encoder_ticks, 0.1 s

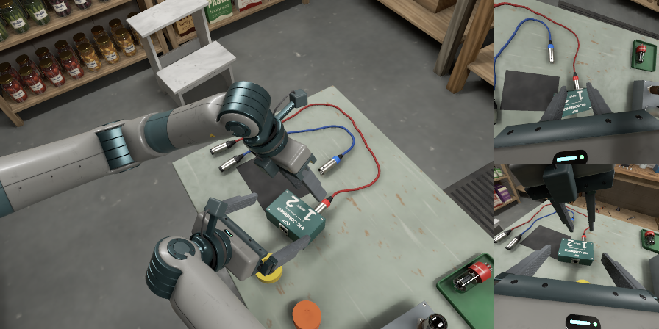R joints 70 8 -93 112 -164 89 88, 617 132 93, 77 24 -60, 29 -96 -1, 128. L joints 53 26 -40 99 -130 99 63, 708 155 101, 34 -19 -92, 24 -93 28, 50. Torso joints 703. Camera 474 -191 770, 19 56 -81, 88 -46 -12
2842,2134,986,3326,178,3065,3048,128,2652,2346,1590,3179,565,3178,2767,50,703

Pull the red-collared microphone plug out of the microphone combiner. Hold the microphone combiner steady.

2850,2118,959,3287,180,3050,3066,128,2644,2331,1578,3143,548,3157,2761,50,702
